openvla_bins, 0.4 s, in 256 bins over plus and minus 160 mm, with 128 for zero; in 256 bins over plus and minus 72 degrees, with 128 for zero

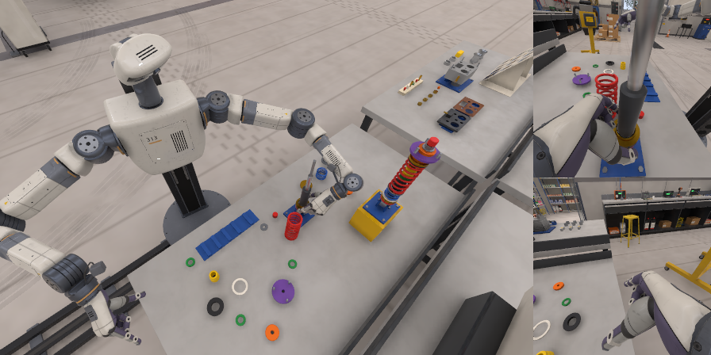R -356 391 685, 57 40 72, 19 79 -59, 72, tips 15 -12 123, 15 106 124, 6 43 74, -10 40 66, -21 39 60. L 157 110 1035, -55 17 82, 55 -66 51, 48, tips 15 -4 124, 15 -90 125, 6 -43 75, -10 -40 66, -21 -39 60. Base. Camera 987, 3 -60 -80

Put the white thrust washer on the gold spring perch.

128 128 128 128 128 128 191 128 128 128 128 128 128 128 128 128 128 128 128 128 128 128 145 115 124 129 91 78 128 128 128 128 128 128 128 128 128 128 128 128 128 128 128 128 128 128 128
